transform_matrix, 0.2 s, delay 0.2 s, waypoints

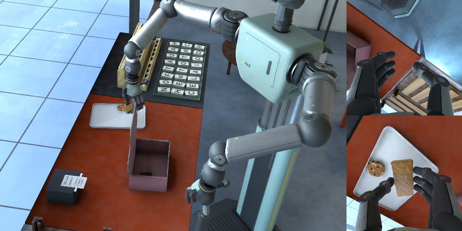R 431 -489 72, 0 -1 -100, -21 98 -1, 41, tips 0 -31 145, 23 28 146, 0 28 146, -23 28 146. L 561 255 164, -4 -25 -97, 18 95 -26, 39, tips 0 29 145, 23 -28 146, 0 -28 146, -23 -28 147. Base. Camera 1260 1029 1344, -46 -65 -60, -84 53 8
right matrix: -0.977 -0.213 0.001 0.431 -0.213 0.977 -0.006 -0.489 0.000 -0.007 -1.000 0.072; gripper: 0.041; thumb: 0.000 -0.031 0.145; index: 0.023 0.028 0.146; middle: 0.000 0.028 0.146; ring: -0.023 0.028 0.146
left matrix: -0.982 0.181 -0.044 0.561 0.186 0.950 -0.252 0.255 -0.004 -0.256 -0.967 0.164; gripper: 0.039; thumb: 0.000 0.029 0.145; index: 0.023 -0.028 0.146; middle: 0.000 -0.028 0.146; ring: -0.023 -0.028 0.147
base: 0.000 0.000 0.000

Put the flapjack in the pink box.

right matrix: -0.990 -0.137 0.011 0.416 -0.137 0.990 -0.009 -0.456 -0.010 -0.010 -1.000 0.122; gripper: 0.026; thumb: 0.000 -0.026 0.144; index: 0.023 0.025 0.146; middle: 0.000 0.026 0.146; ring: -0.023 0.027 0.146
left matrix: -0.982 0.181 -0.044 0.561 0.187 0.950 -0.250 0.256 -0.003 -0.254 -0.967 0.164; gripper: 0.040; thumb: 0.000 0.030 0.145; index: 0.023 -0.029 0.146
